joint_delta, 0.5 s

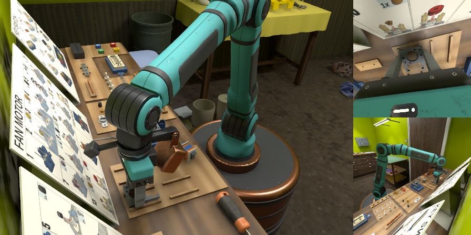R joints -24 16 88 0 76 -145, 748 306 26, 0 0 -100, -19 -98 0, 57. Camera 964 728 565, -49 -66 -57, -82 56 7

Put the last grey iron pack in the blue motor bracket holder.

R521442503500555477489
